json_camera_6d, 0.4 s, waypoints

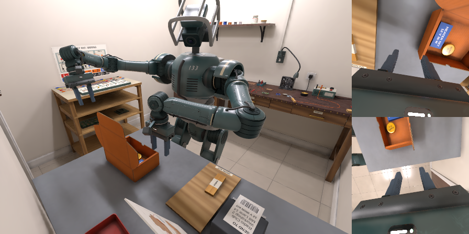R -406 -73 791, 21 94 27, -64 34 -69, 44. L -63 132 703, -1 90 44, -79 -28 54, 57. Base. Camera 551, 0 -90 -44
{"right": {"position": [-0.406, -0.073, 0.791], "rotation": [0.738, 0.028, -0.674, -0.641, 0.340, -0.688], "gripper": 0.044}, "left": {"position": [-0.063, 0.132, 0.703], "rotation": [-0.609, 0.348, -0.713, -0.793, -0.276, 0.543], "gripper": 0.057}, "base": [0.000, 0.000, 0.000]}

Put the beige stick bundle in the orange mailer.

{"right": {"position": [-0.406, -0.074, 0.791], "rotation": [0.738, 0.028, -0.674, -0.641, 0.339, -0.688], "gripper": 0.044}, "left": {"position": [0.089, 0.161, 0.649], "rotation": [-0.562, 0.366, -0.742, -0.827, -0.247, 0.505], "gripper": 0.057}, "base": [0.000, 0.000, 0.000]}
